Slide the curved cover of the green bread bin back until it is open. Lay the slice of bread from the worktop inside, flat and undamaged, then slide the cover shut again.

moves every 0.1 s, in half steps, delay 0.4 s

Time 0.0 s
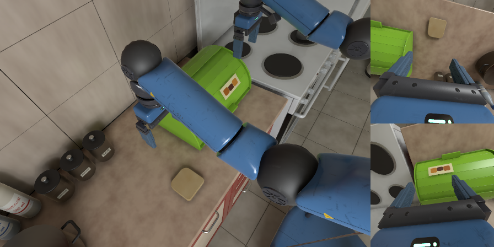C554 R539623416500600500439500421094e599589369 L472621331500600500439500421094e532588285

hold
R500504500 L500504500
R500518500e500518500 L500518500e500518500
R502536499e500538500 L502536499e500538500
R502546499e502546499 L500546500e500546500
R498542501e500542500 L498542501e500542500
R500534500e498538501 L500532500e498538501
R500516500e498524501 L502516499e498524501
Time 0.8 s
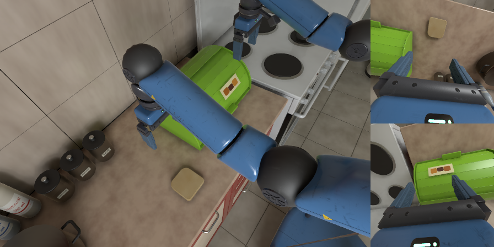C554 R539625416500600500438500421094e599590369 L472623331500600500439500421094e532589285

R502502499e500506500 Le500506500
hold
hold
hold
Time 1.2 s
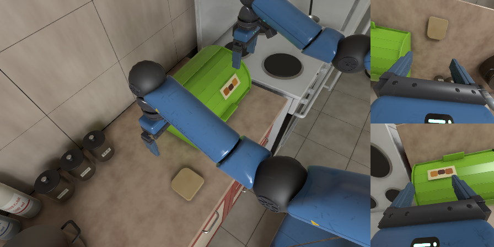C554 R539635416500600500438500421094e599600369 L472633331500600500439500421094e532599285

R498508494507490500496 L497510499499510503497
R498516487513480501490 L496522501500518507492
R499522481518474502500 L494530499499526510500
R500524478521472503485 L494532499498530511487
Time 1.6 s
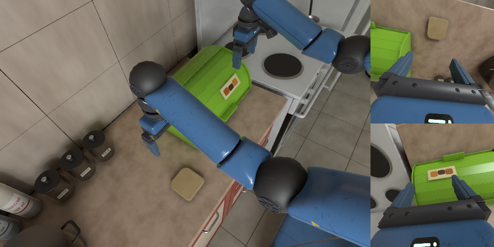C554 R539635416500600500438500421094e599600369 L472633331500600500439500421094e532599285

R502524477520470501500 L493532500499532513500
R500524478520468501494 L493536500499534513494
R498526479521468503500 L493536500497534514500
R498526479521470503495 L493536500497534514495
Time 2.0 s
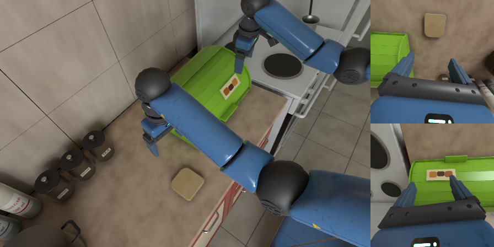C554 R538639413498599510451508413079e601606365 L471638331495600500427496432081e534602284

R499524477521470503500 L492536503499534513500
R498524475520468501494 L494536502499534513495
R499524477522470500500 L494536502499534513500
R497524478521470503494 L492536503499534513495
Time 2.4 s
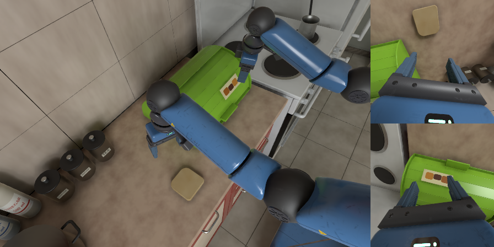C554 R538644408492597525473522406068e606615356 L469646331485599501413487452070e538607282

R497522478521468503500 L493536500499532513500
R496522476521468503495 L494536502500532514495
R496524476521470503500 L494536502500534514500
R498524475521470503494 L494536502499534513494
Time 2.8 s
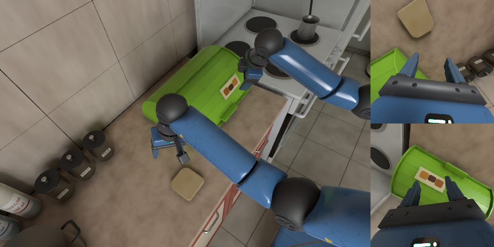C554 R538649403484591537495537407057e612623348 L468654332476597505405478477060e542612279

R498522475521470503500 L494534502499534513500
R496522476521468503495 L494534502499534513495
R495524474521468503500 L493536504499534513500
R497524473521470503494 L495536503499532513495
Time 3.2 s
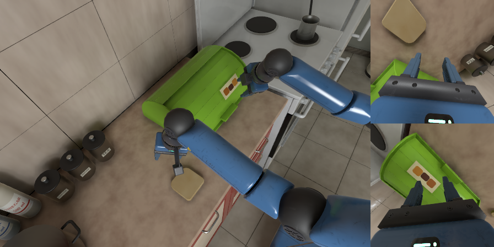C554 R537655398472584546515552416046e621630340 L466662332469594512405468501050e545617276

R496526476521470503500 L494534502499532513500
R494528477522470504495 L494534502499532513496
R493532478523472506500 L495532503499530513500
R491540482526476509500 L497528502498528511500
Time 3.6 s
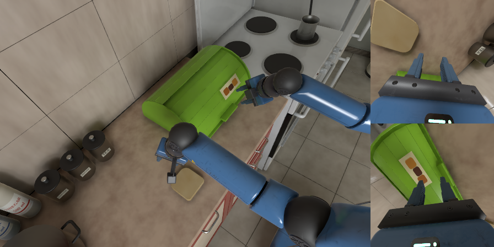C554 R536659394460577550531563429040e631634334 L465669333464592518411461523044e548620273

R486552493526482514500 L498522501498522508500
R482560502525488519500 L498516501500516507500
R484554508521494520500 L498508501
R487544506516498516500 L498502501500502500497
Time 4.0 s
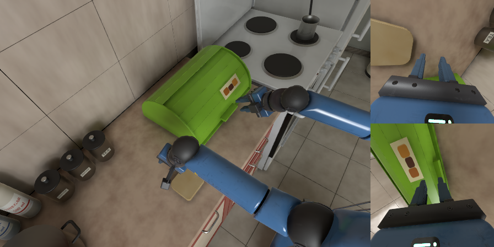C554 R534667388445565553543576452029e640637330 L463677334461588527425452546035e550623270

R492524503508500509500
R498508501502500503500
hold
hold
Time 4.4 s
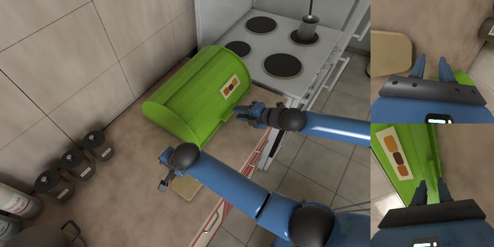C554 R531679389434547558536588469029e645638328 L463680334460586531432450553035e550623269

R500498500
hold
hold
R488506511 L503518498
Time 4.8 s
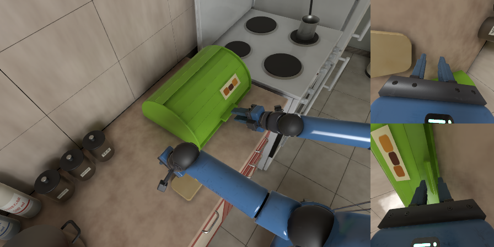C554 R530681389432544559533590471029e644638328 L463680334461587531432450553032e550623269

R477514520 L508534494
R475516524 L512532492
R477512520 L515520487
R486496512498500497500 L524510479500496500500
R494478506493500493500 L534502468500492500500
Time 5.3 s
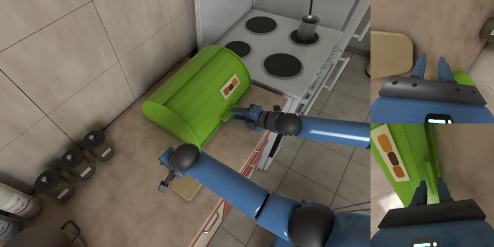C554 R529682390432544559533590471029e642637329 L463683334461587531432450553032e550623269

R494460506491500489500 L544498461500490500500
R491448508489500488500 L549498455500488500500
R485440513487500485500 L552500455500488500500
R478438517483500482500 L551502458500488500500
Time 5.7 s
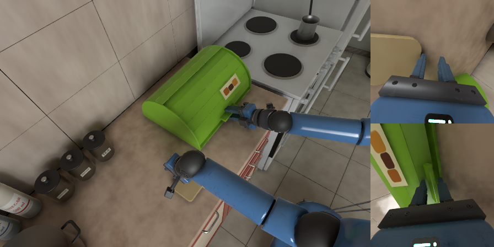C554 R524683394433546558535589470029e636636332 L467687330460587530431450552032e554626266

R470436520483500482500 L548502463500488500500
R466438525483500482500 L544502468500490500500
R462444530483500482500 L534500475500494500500
R459450532485500481500 L523498484
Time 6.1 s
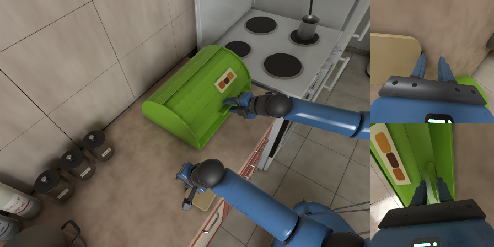C554 R522672396439558554544581462030e633635333 L479687321457587526426450546032e566633258

R456454535485500481500 L512480492503500505500
R454458536482502481500 L505462497507500514500
R452466537482502481500 L518466491512500521500
R452470537486500483500 L538476482515500526500
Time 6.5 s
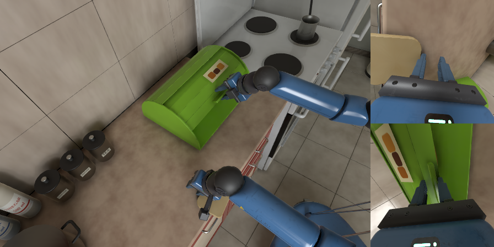C554 R515659401447572545554569453030e620629341 L487687314456586524424450541032e575636251

R459478532487500485500 L553486472516500530500
R467482527489500488500 L560492467517500532500
R475488519492500491500 L563496465517500532500
R483492514494500494500 L563496465517500532500
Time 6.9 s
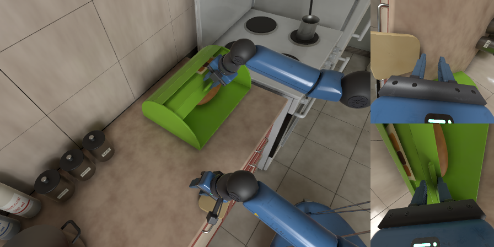C554 R506652408458583537562556445030e602614351 L489681313448581528429441538032e582638246

L561494466517500529500
L558496468516500528500
L545506477514500524500
L527516487512500521500
